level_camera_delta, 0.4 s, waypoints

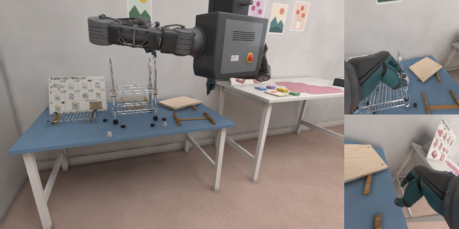R 301 360 1521, -5 100 4, 39 -2 92, 25, tips 15 19 124, 15 75 126, 6 44 74, -10 40 66. L -115 65 1314, 41 89 20, 42 1 -91, 8, tips 15 -30 125, 16 -61 126, 6 -45 62, -10 -43 56. Base. Camera 529, 1 34 94, 100 -2 0

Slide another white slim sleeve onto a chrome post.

R500500500500500500499t500500500i500500500m500500499r500500499 L500505501500501500492t501488497i502511496m500500501r500500500 B500501500
